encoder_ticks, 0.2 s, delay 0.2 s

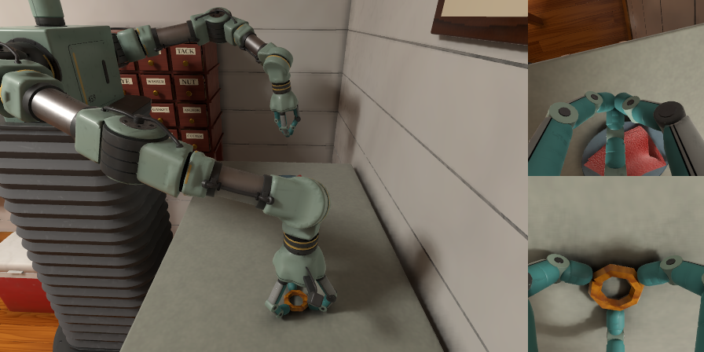R joints 76 31 -94 33 -112 87 -7, 633 -399 -1, 1 1 -100, -95 30 0, 45, tips 0 -32 133, 27 14 132, -26 15 132. L joints 106 22 -125 76 -103 78 47, 629 200 140, 17 13 -98, 93 30 21, 0, tips 0 6 146, 6 -5 147, -7 -5 147. Torso joints 418. Camera 584 -812 500, -3 88 -47, 100 4 1
2917,2400,975,2420,774,3042,1974,45,0,-32,133,27,14,132,-26,15,132,3251,2303,631,2917,872,2932,2580,0,0,6,146,6,-5,147,-7,-5,147,418

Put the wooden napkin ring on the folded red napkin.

2944,2425,964,2477,765,3066,1997,30,0,-29,132,21,12,131,-22,13,132,3252,2304,631,2919,872,2931,2581,0,0,2,144,2,-2,145,-1,-2,144,418
